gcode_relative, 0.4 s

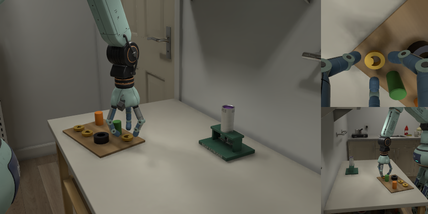R 458 193 43, 1 0 -100, -46 89 0, 50, tips 0 -33 146, 28 16 146, -29 16 146. Base. Camera 64 -688 454, 48 81 -33, 86 -51 -1

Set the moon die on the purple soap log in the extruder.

G91 G1 X-0.2 Y0.9 Z-8.7 A0.0 B0.0 C0.0 S50.1
